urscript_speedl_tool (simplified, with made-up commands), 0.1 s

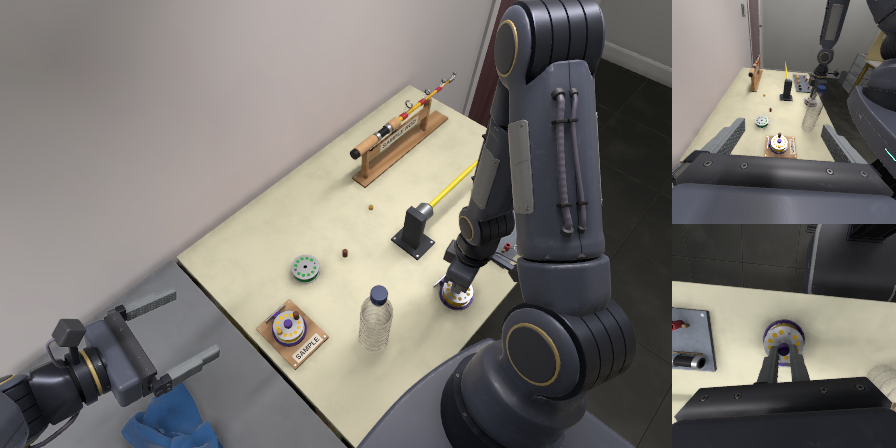R 236 830 421, 1 100 0, -57 0 -83, 15. L -228 605 246, 70 35 62, 67 -2 -74, 110. Base. Camera 882, -2 82 57, 100 2 0

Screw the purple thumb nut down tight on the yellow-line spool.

right: speedl(in_tool([0.000, 0.000, 0.027, 0.00, 0.00, 0.00]), a=5)
right: rq_move(238)
left: speedl(in_tool([0.000, 0.000, 0.000, 0.00, 0.00, 0.00]), a=5)
left: rq_move(0)
set_base([0.000, 0.000, 0.00])
